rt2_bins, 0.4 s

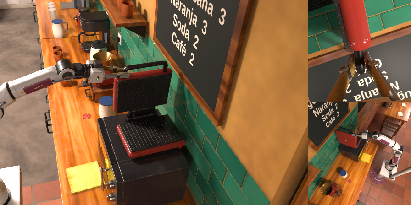R 707 62 613, 96 13 -25, -10 99 12, 23. Camera 375 -1159 1395, 30 74 -60, 94 -32 7

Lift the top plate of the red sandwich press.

0 125 168 124 90 130 146 229
